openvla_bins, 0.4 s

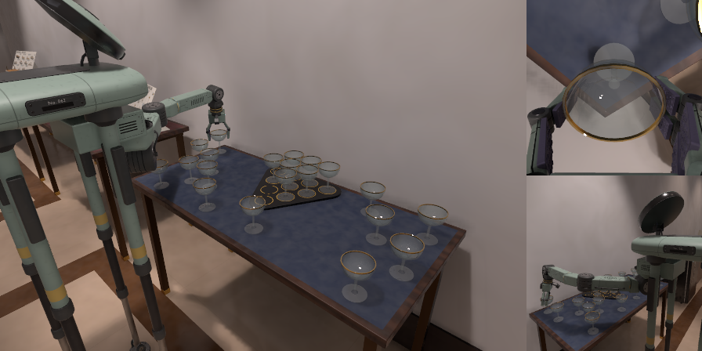R -238 -209 1837, 1 81 59, -99 7 -8, 87. Base. Camera 714, -3 -90 -44

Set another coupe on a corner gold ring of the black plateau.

161 109 87 128 128 128 164 128 128 128
